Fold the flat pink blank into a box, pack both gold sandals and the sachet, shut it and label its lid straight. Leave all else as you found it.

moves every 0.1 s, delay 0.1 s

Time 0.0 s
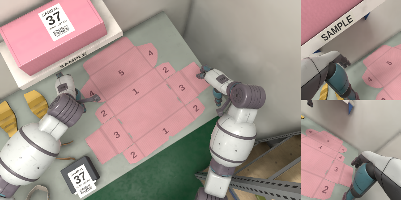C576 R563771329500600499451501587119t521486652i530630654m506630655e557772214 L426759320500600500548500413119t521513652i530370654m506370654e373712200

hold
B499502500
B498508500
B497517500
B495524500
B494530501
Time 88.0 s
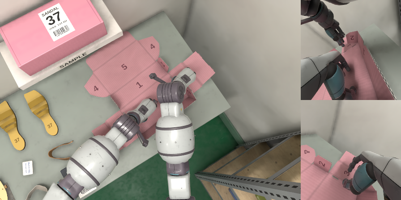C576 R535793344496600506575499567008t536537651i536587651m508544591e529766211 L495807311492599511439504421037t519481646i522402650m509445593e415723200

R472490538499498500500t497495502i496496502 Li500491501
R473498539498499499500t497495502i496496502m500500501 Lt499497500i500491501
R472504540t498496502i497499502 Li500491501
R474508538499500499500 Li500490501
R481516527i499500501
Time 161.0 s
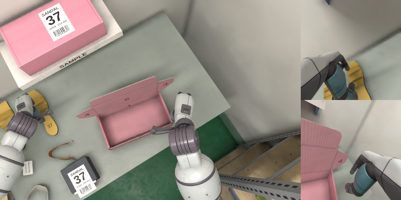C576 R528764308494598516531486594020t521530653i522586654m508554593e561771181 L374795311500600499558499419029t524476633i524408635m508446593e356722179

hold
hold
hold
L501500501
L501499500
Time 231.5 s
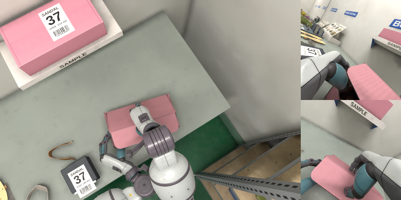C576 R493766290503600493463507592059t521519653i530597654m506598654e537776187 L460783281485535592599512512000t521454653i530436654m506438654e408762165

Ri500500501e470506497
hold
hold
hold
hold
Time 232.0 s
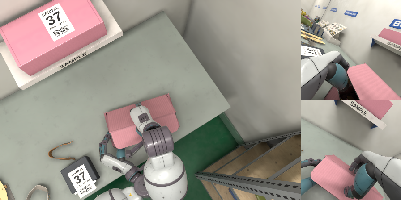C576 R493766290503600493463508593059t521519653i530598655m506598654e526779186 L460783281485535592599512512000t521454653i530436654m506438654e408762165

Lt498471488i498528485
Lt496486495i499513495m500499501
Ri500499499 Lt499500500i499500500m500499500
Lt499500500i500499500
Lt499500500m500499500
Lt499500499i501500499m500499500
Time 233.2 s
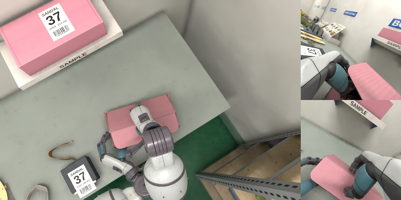C576 R493766290503600493463508593058t522519653i530597654m506598654e526779186 L460784281485536592599512511020t522464653i530422654m506424653e408763165

Lm500501501
Li500501500m500504500
hold
L501501498
Rt499501499 L501501496500501500500e500506492
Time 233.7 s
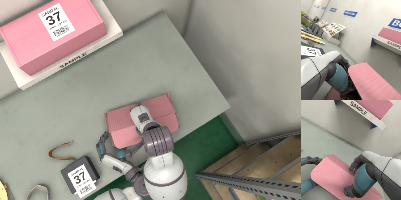C576 R493766290503600493463508593058t522519654i530597655m506598654e526779186 L460784281485536592599513511023t522464654i530420654m506420654e408762165

L502499490500504500500e495512483
L502497483500507500500e485513479
L496494476500511500500e469510477
Ri500500499 L487494473498514500500e458512466
L474493474496515500500e447509463
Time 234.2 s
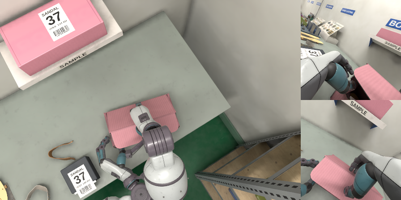C576 R493766291503600493463508593058t522519653i530597655m506598654e526779186 L461783274494536593599513501023t522464654i530421654m506421654e401767157

L463492477495515500500e436499467
L462490487494516504500e432486480
L469490497493518508500e437477491
Ri500500501 L479491504493520511500e445472500
Rt500500499 L486490509493520513500e451468506
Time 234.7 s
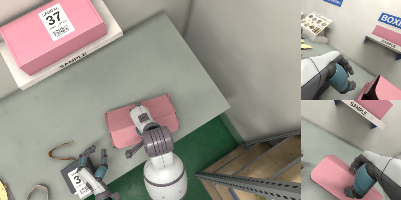C576 R493766290503600493463508593058t521519653i530597654m506598654e526779186 L446778264518546587594516472023t522464654i530421654m506421654e371764144

Rt500500499 L489490512494521514500e456464510
Rt500499500 L490490513494521515500e458461512
Rt500500501 L489490513493521515500e460458513
L490489513493521514500e462455514
L490489513493521514500e465452515
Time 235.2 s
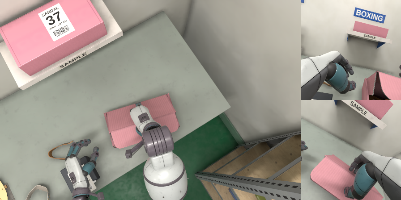C576 R493766291503600493463508593059t521518653i530598655m506598654e526779186 L441774269533563571571533438023t522464654i530421654m506421654e348746148

L490490513493521515500e468449517
Rt500501500 L491489514493522515500e472445520
Ri500499499 L491490514493522514500e476441521
L491489514493521514500e481437523
L491489514493521515500e486432526
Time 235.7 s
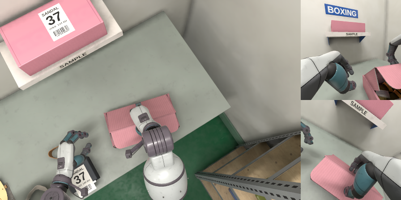C576 R493766290503600493463508593059t521519653i530597655m506598654e526779186 L437770274537578551537538415023t522464654i530421654m506421654e333719157

L492491514494521515500e493430528
Ri500501501 L494492515494521514500
L496498519497521514500
L500505524500522514500
Rt501501500 L503513527502522514500
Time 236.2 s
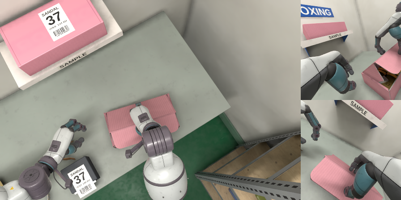C576 R493766291503600493463508593059t521519653i530598655m506598654e526779186 L432766281528591529488533406023t522464654i530421654m506421654e330686171

L505514529504522513500
L507517529504522512500
L507518528505522512500
L507516529505522513500
L506517527505522513500
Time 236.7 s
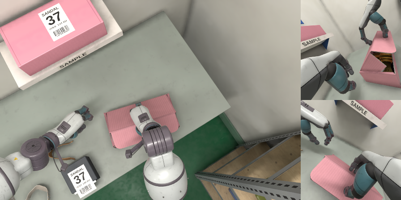C576 R493766291503600493463508593059t522519653i530598655m506598654e526779186 L434774295517595526445531422023t522464654i530421654m506421654e346671188

L507516528505522512500
L508518526505521511500e543506524
L515518525504517510500e540515520
Rt500501499 L523517522503512507500e537521516
L532516519501507504500e535525513
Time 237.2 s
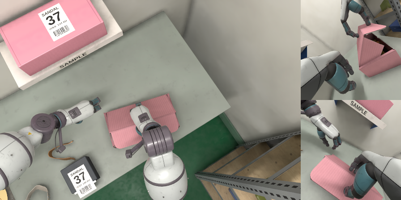C576 R493766291503600493463508593059t522519653i530598655m506598654e526779186 L438783309507595529415521452023t522464654i530421654m506421654e369670202

Ri500499499 L537514518501502502500e533527510
Rt500501500 L540514515e533528508
L540513513e533526506
L536511509e528522504
L530510503e520518502
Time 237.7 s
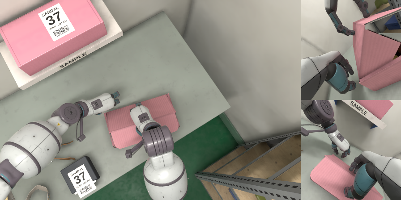C576 R493766291503600493463508593059t522518653i530597654m506598654e526779186 L457791318505595530411518458023t522464654i530421654m506421654e388684208

Rt500502501i500500501 L520506498e509509501
L511503494e500502500
L505502493e496500499
Rt499501500 Le497500499
hold
